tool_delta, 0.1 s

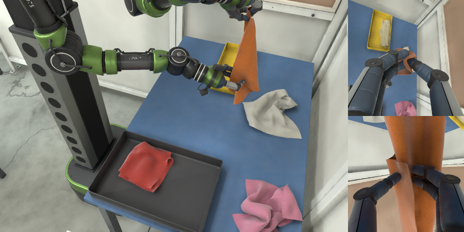R 229 654 741, 86 37 34, -36 0 93, 18, tips 0 -17 144, 12 18 145, -12 18 146. L 214 412 751, 50 68 54, 87 -35 -35, 0, tips 0 6 145, 12 -3 146, -12 -4 148. Base. Camera 892, 0 75 66, 100 0 0

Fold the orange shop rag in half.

R501499499509494503502t500499501i500501501m500500500 L500500500t500477487i500515492m500520489 B500500500
